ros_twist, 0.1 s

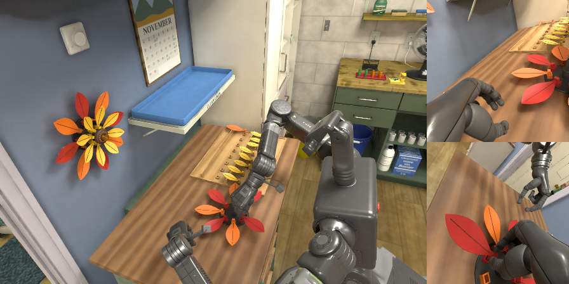R 401 62 48, 11 -3 -99, 41 91 2, 0, tips 16 37 124, 16 58 126, 7 45 63, -10 43 56, -22 42 51. L 533 249 63, -8 -37 -93, -78 60 -17, 26, tips 15 -26 124, 24 -68 126, 6 -67 125, -10 -40 66, -21 -39 60. Base. Camera 145 752 920, 38 -73 -57, -90 -42 -6

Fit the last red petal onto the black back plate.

right_twist: {linear: {x: 0.003, y: 0.002, z: -0.021}, angular: {x: 0.00, y: 0.00, z: 0.00}}
right_gripper: {position: 0.000}
right_thumb: {thumb_x: 0.000, thumb_y: 0.000, thumb_z: 0.000}
right_index: {index_x: 0.000, index_y: 0.000, index_z: 0.000}
right_middle: {middle_x: 0.000, middle_y: 0.000, middle_z: 0.000}
right_ring: {ring_x: 0.000, ring_y: 0.000, ring_z: 0.000}
right_little: {little_x: 0.000, little_y: 0.000, little_z: 0.000}
left_twist: {linear: {x: 0.000, y: 0.000, z: 0.000}, angular: {x: 0.00, y: 0.00, z: 0.00}}
left_gripper: {position: 0.026}
left_thumb: {thumb_x: 0.000, thumb_y: 0.000, thumb_z: 0.000}
left_index: {index_x: 0.000, index_y: 0.000, index_z: 0.000}
left_middle: {middle_x: 0.000, middle_y: 0.000, middle_z: 0.000}
left_ring: {ring_x: 0.000, ring_y: 0.000, ring_z: 0.000}
left_little: {little_x: 0.000, little_y: 0.000, little_z: 0.000}
cmd_vel: {linear: {x: 0.000, y: 0.000}, angular: {z: 0.00}}
